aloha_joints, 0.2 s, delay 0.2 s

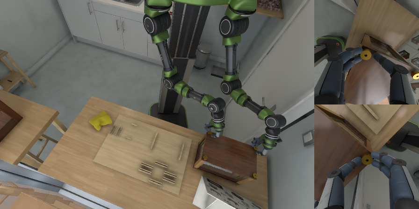R joints -40 25 87 -11 -73 -165, 549 146 1068, 0 0 -100, -91 -41 0, 21, tips 0 -20 145, 12 18 146, -12 18 146. L joints 22 27 84 15 -73 158, 654 418 1069, 0 0 -100, 100 -1 0, 25, tips 0 24 146, 12 -18 147, -12 -18 147. Torso joints 786. Base. Camera 973 -274 2038, -55 7 -83, 3 100 6
[0.377, 0.468, 1.457, 0.263, -1.271, 2.759, 0.20, 0.000, 0.024, 0.146, 0.012, -0.018, 0.147, -0.012, -0.018, 0.147, -0.701, 0.432, 1.511, -0.190, -1.269, -2.872, 0.17, 0.000, -0.020, 0.145, 0.012, 0.018, 0.146, -0.012, 0.018, 0.146, 0.786, 0.000, 0.000, 0.000]

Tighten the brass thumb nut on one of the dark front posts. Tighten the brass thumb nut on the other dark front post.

[0.420, 0.521, 1.372, 0.529, -1.430, 2.292, 0.00, 0.000, -0.003, 0.134, 0.012, 0.002, 0.138, -0.012, 0.003, 0.138, -0.752, 0.475, 1.443, -0.486, -1.407, -2.396, 0.01, 0.000, 0.001, 0.135, 0.012, 0.002, 0.140, -0.012, 0.002, 0.140, 0.786, 0.000, 0.000, 0.000]
